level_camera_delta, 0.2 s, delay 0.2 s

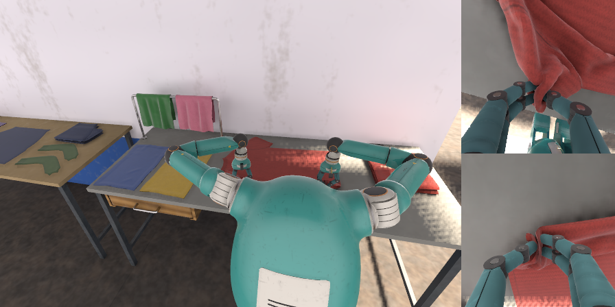R 431 824 915, 0 100 0, -97 0 24, 3, tips 0 -10 143, 12 11 145, -12 11 146. L 11 803 937, 0 100 -8, 100 1 4, 1, tips 0 10 144, 12 -9 146, -12 -8 146. Base. Camera 1683, -3 55 83, 100 6 0

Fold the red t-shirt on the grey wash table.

R500508488500500500497t500507496i500493497m500493497 L495529468498491499499t500491496i500507497m500507497 B500500500
